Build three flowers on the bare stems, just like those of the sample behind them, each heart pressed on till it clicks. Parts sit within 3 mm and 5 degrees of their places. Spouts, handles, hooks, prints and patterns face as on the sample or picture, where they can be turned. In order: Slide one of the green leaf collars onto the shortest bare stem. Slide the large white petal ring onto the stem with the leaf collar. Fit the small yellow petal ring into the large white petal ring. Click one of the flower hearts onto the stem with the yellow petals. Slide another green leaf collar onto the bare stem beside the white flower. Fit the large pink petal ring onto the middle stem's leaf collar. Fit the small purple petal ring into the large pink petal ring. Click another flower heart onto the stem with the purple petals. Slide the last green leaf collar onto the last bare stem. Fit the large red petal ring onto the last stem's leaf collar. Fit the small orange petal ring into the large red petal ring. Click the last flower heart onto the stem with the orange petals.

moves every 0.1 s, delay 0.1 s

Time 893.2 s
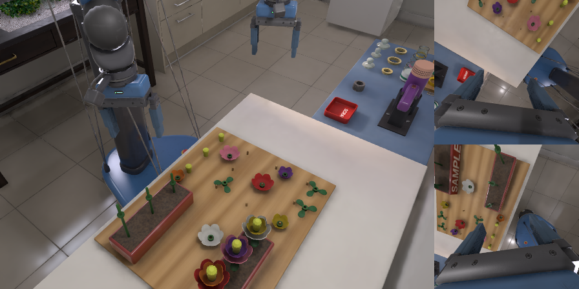C545 R458624383509599488401511512094e428591462 L540614451505599490404508528094e495577521

hold
B502504496
B508515485
B516528471
B522539459
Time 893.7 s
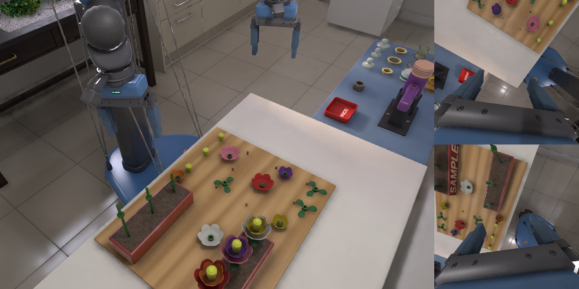C545 R455624385509599488402511517094e430591467 L541613449505599491406508532094e500577522

B526546453
B527548451
B525545454
B521536462
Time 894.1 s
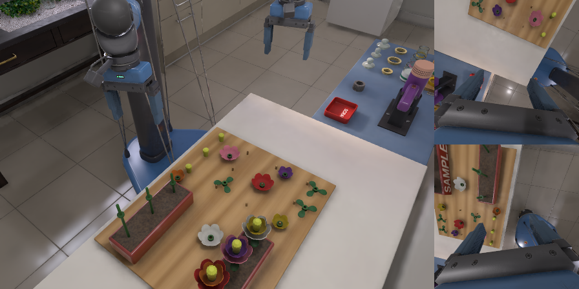C545 R457623399506599486406510531094e442591481 L551614450503599489411507545094e519577526

B514524474
B506510488
hold
hold
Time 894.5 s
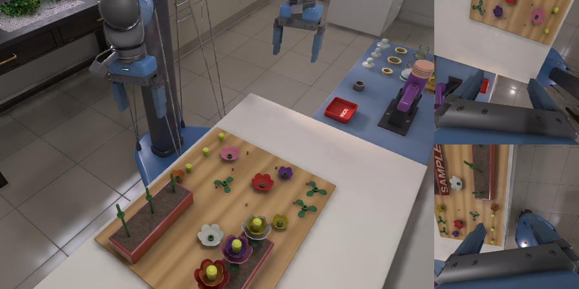C545 R457624402506599486407510536094e446591485 L553614447502599489414507550094e525577526

hold
hold
hold
R503499501
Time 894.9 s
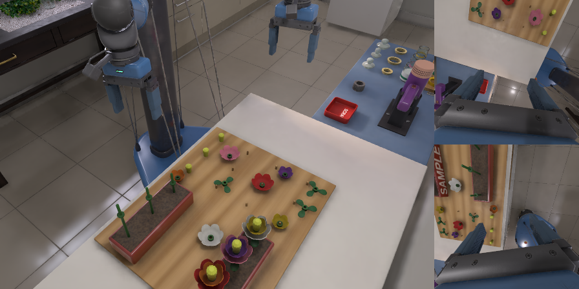C545 R455624401506599486407511536094e445591485 L552613447503599489414508550094e525577526

hold
hold
hold
R509501498499497500460 L508495500499498499500
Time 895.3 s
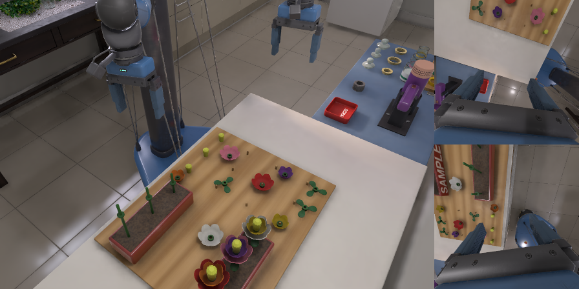C545 R456624401506599486407511536094e446591485 L552614447503599489414508550094e525577526

R523503496497494501460 L520490501498496499500
R535504494496492503460 L531485502496494499500
R544506493495490503460 L538481503495493498500
R547506492495488502460 L540479504495492498500
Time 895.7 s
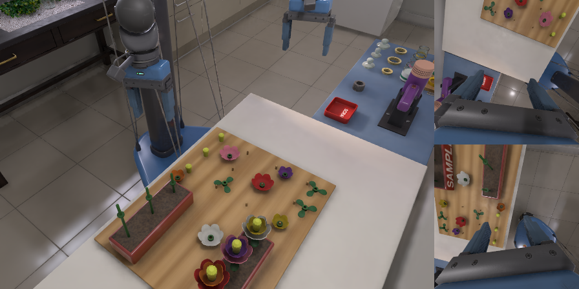C545 R470626399505598481403509523057e446591483 L565607448506599484410512542094e530575526

R546506491495488502469 L540479506495492498500
R545506491494488501500 L539479508496492497500
R545506491494488501500 L538478509496492497500
R546506491494488501500 L537478511496492497500
